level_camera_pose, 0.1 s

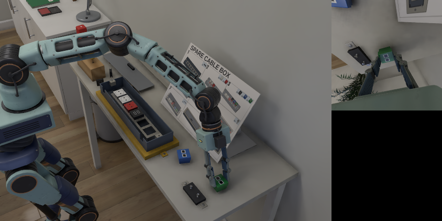R 181 930 773, 18 92 -36, 89 1 46, 44. Base. Camera 974, 0 64 77, 100 0 0
R545732443518592464589501546044 B500500500

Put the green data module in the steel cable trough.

R545727443518592465589501546034
